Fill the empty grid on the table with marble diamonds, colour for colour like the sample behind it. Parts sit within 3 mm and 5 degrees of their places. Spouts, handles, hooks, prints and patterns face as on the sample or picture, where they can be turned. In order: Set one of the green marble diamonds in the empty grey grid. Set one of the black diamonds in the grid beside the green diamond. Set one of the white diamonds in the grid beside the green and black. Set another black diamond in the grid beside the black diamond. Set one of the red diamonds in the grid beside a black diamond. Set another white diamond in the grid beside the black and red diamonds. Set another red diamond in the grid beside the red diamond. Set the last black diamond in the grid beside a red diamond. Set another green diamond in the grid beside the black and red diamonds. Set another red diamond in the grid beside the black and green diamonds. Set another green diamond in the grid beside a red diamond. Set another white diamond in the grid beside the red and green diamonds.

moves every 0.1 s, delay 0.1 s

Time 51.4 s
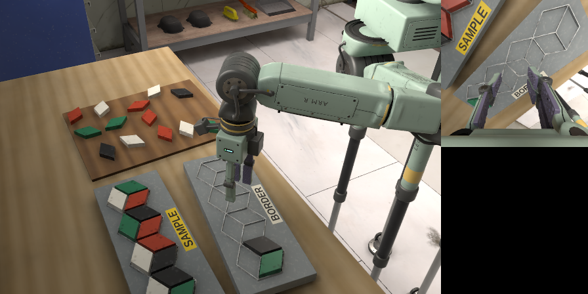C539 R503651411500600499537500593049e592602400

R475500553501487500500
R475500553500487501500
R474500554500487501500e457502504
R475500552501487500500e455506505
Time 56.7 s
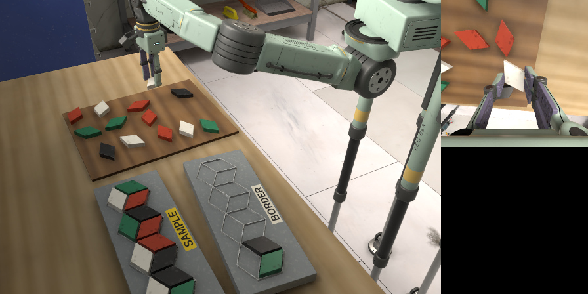C539 R448655523499600501448499585037e507598453

R518494455501520500500
R518496454501520500500e524506459
R518498453501520499500e525509460
R518500454500519499500e526508464
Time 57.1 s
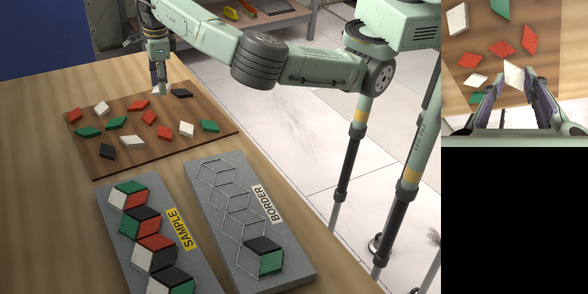C539 R456651505498600503474497596037e516598436

R519501453500520500500e529509464
R519501454501520500500
R519500453501520499500
R518500454501519499500
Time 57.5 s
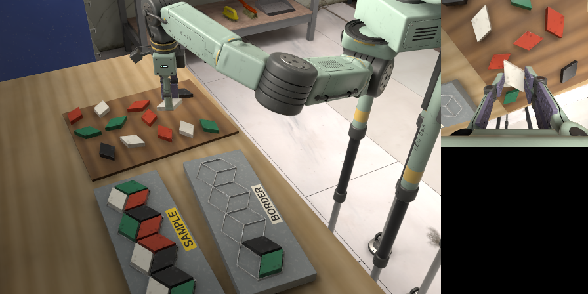C539 R463651486499600504502496600037e528602421

R518500454501519499500
R518500454501520499500
R519500454501520499500
R519500453500520499500e533503482
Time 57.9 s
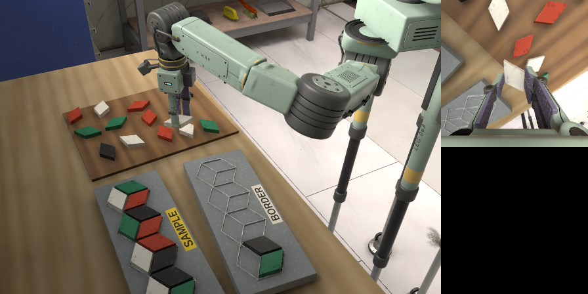C539 R471651467501600506529494596037e541607410

R518500454500519499500e534495486
R518500455500519499500e533498487
R518500455501519499500e533497489
R518500454501520499500e533494491
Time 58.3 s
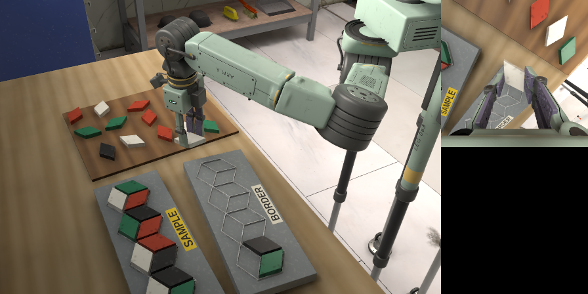C539 R479651448504600506554493584037e555607403

R519499454501520499500e529497493
R518499454500520499500e528495495
R518500453500520499500e527492497
R519500453500520499500
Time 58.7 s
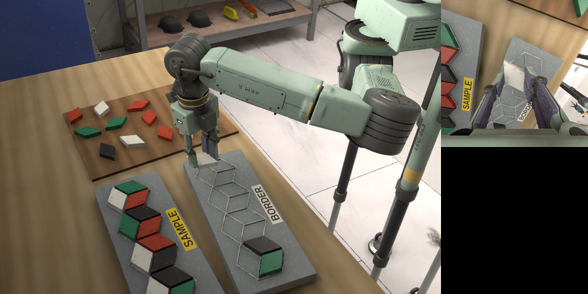C539 R487651429507600506575491565037e568606400

R519500454500520499500e523496498
R518500454500520499500e521492500
R519499453500520499500e518495500
R518500455500519499500e515503498
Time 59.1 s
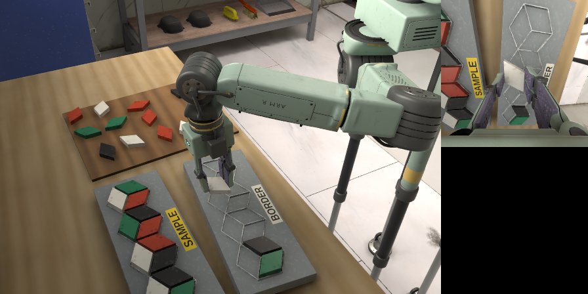C539 R494651409509599505590489541037e578603399

R518501454500520499500e514504498
R518502455500520499500e513492502
R518504455499520498500e510493502
R517506458499519499500e509499500
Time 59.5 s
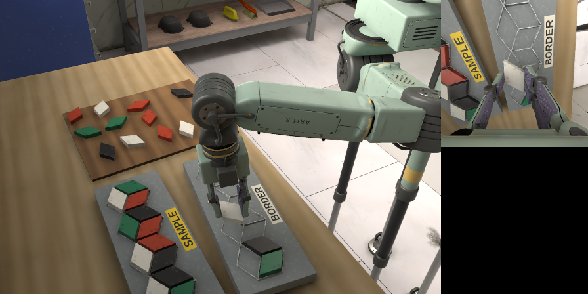C539 R502652391512599503598488515037e584603399

R514509465500518499500
R511511472500516499500
R506512483499513499500
R502510493499508500500
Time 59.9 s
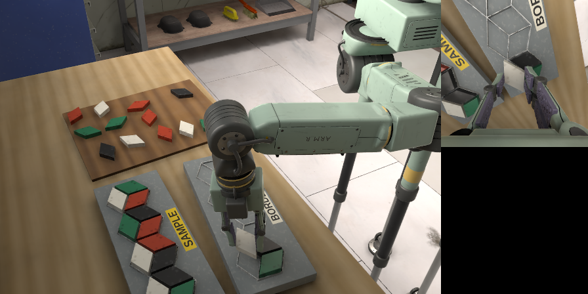C539 R508655376514599499599486490037e587605399

R501505498499504500500
hold
R500500500
hold
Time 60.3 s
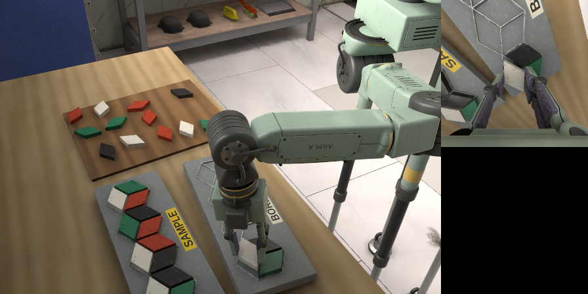C539 R509658374514599497597486482037e588606398

hold
R500503500
R500506500
R500508500
R500508500
R500507500
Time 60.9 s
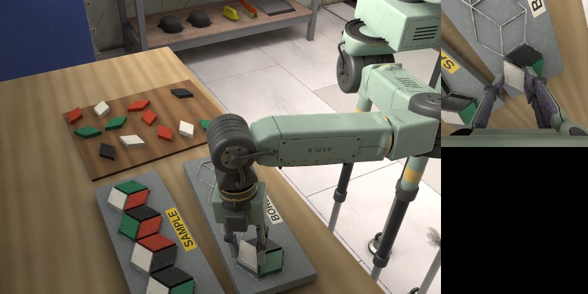C539 R509660374514599497597486483037e588607398

R500506500
R500503500
hold
R500500500
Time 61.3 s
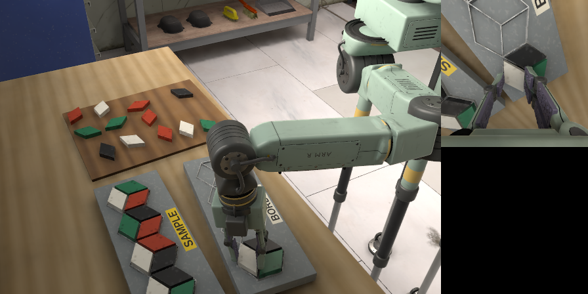C539 R509662374514599497597486483037e588608398

hold
hold
R500500500500500500513
hold
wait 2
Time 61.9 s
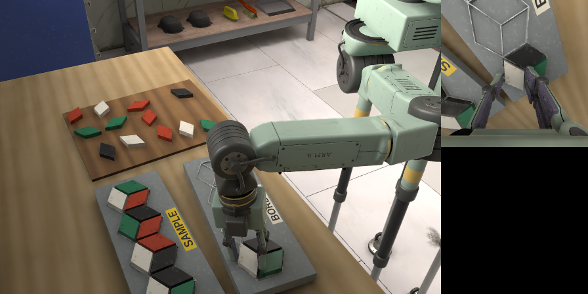C539 R509662374514599497597486483045e588608398

hold
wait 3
R500494500500498500500
R499488502500495500500
R492481508500491501500
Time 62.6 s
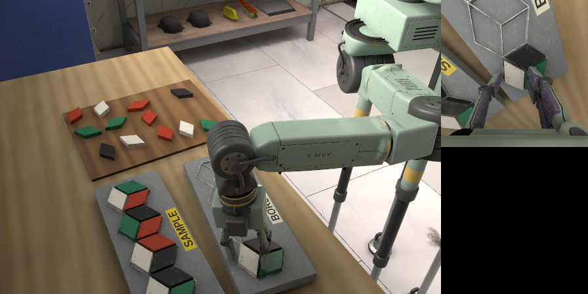C539 R509662374514599497598486483050e588608398

R484478516500488502500
R474480526500486502500
R467486534500485501500
R462492538500485501500
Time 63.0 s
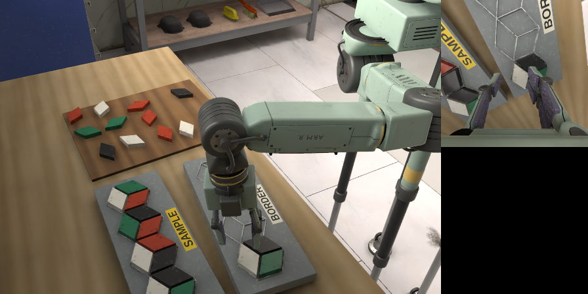C539 R503654380512599499599488499050e583604399

R462496539500485502500
R461498539500484502500
R462500539500484502500
R461500539500485502500
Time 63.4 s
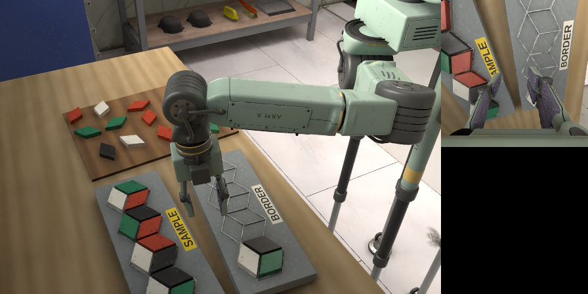C539 R487651396510599502597490521050e571602401

R461500540500485502500
R461500539500485502500
R461501539500484502500
R461500538499484502500
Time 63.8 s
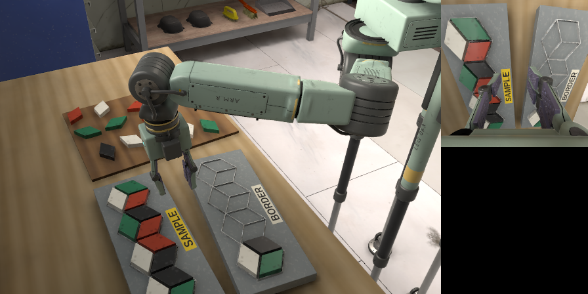C539 R471651412507600503590492542050e556601405

R461500539499484502500
R461500539499485502500
R461500539499485502500
R460500540499485502500
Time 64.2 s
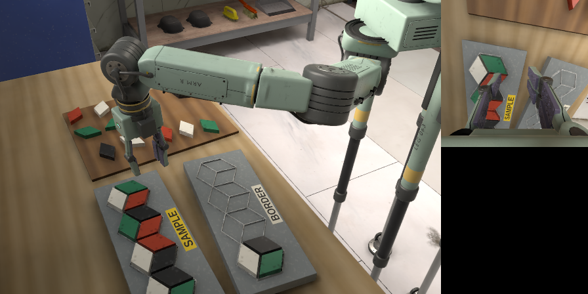C539 R455651428505600503579494561050e541600412

R462500539499485502500
R461502540499484502500
R462504539498485501500
R463508537498485501500
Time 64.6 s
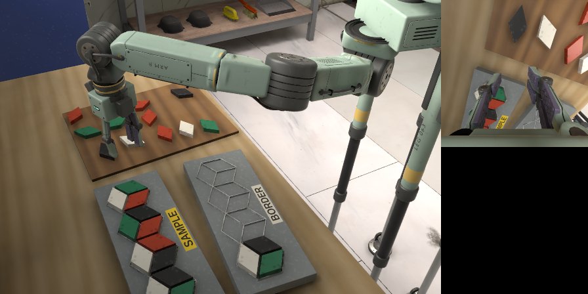C539 R439652444502600503564496577050e525600424

R466511533499485502500
R473517526499486502500
R481521519499488501500
R489520511499491501500
